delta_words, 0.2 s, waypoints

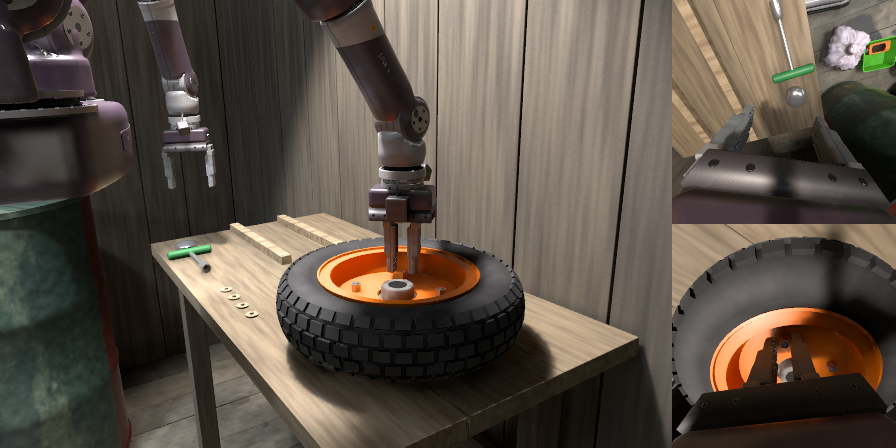R 93 279 763, 0 100 -1, 95 0 -31, 23. L -346 212 1190, 0 100 0, -100 0 -5, 82. Base. Camera 380, -1 27 96, 100 4 0

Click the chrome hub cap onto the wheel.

R right 1 up 30 near 2 ccw 1 L left 31 down 30 away 8 ccw 9 B500500500
